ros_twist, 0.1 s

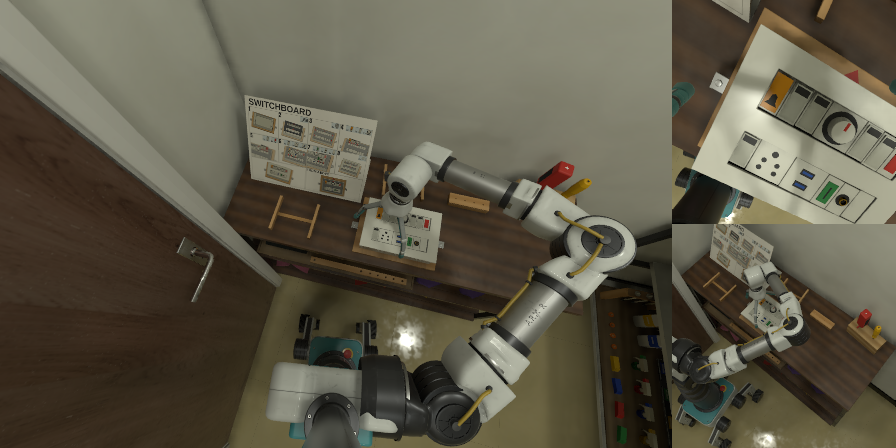R 513 -134 80, 0 1 -100, -15 -99 -1, 175, tips 0 -104 195, 99 58 186, -99 58 186. Base. Camera 163 -2 952, 36 4 -93, 9 -100 0

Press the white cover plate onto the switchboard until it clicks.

twist: {linear: {x: -0.005, y: -0.060, z: 0.031}, angular: {x: 0.00, y: 0.00, z: 0.00}}
gripper: {position: 0.175}
thumb: {thumb_x: 0.000, thumb_y: 0.048, thumb_z: 0.001}
index: {index_x: 0.010, index_y: -0.004, index_z: 0.005}
middle: {middle_x: 0.000, middle_y: 0.000, middle_z: 0.000}
cmd_vel: {linear: {x: 0.000, y: 0.000}, angular: {z: 0.00}}
